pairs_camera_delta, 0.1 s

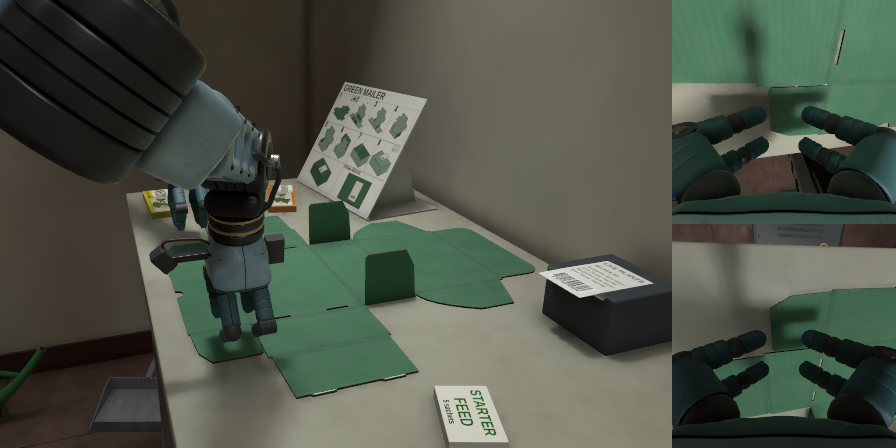R -117 128 723, -7 88 48, -35 -47 81, 30, tips 19 -23 109, 19 23 109, -19 23 109, -19 -23 109. L -250 13 1049, 6 98 18, 36 15 -92, 30, tips 19 23 109, 19 -23 109, -19 -23 109, -19 23 109. Base. Camera 391, 1 -94 -33

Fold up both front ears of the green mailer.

R: position x=-1 y=+3 z=+1 rotation rx=-0.1 ry=-0.1 rz=+0.1 thumb thumb_x=+0 thumb_y=+0 thumb_z=+0 index index_x=+0 index_y=+0 index_z=+0 middle middle_x=+0 middle_y=+0 middle_z=+0 ring ring_x=+0 ring_y=+0 ring_z=+0 | L: position x=-1 y=+3 z=+1 rotation rx=+0.0 ry=-0.1 rz=+0.1 grip=+1 thumb thumb_x=+0 thumb_y=+0 thumb_z=+0 index index_x=+0 index_y=-1 index_z=+1 middle middle_x=+0 middle_y=+0 middle_z=+1 ring ring_x=+0 ring_y=+0 ring_z=+0 | base forward=+0 left=+0 turn_left=+0.0
